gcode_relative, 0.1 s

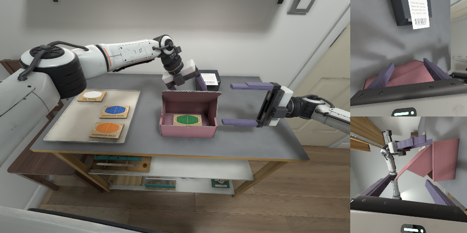R 505 -117 172, -12 99 1, -26 -2 -96, 122. L 627 -2 78, 6 -50 -87, 4 -86 50, 105. Base. Camera 147 12 501, 65 10 -76, 16 -99 0

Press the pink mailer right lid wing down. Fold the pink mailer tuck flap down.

G4 P0
